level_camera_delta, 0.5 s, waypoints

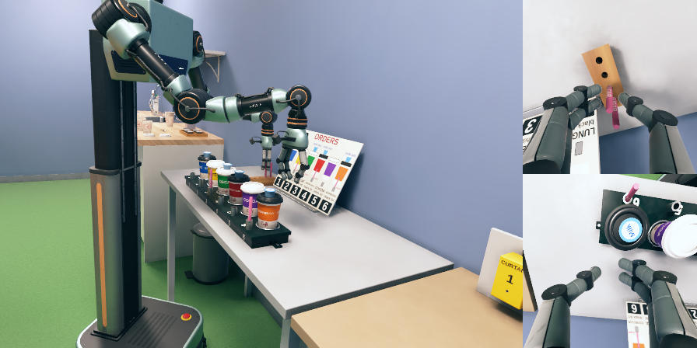R 111 256 1014, 0 100 0, -62 0 79, 24, tips 0 -21 146, 12 20 146, -12 20 147. L 43 366 1621, 0 100 0, -9 0 100, 24, tips 0 21 146, 12 -20 146, -12 -20 147. Base. Camera 459, 2 24 97, 100 -7 0

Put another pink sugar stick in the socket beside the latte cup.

R500500500500500500499t500500500i500500500m500500500 L500500500500500500487t500493500i500506500m500507499 B500500500
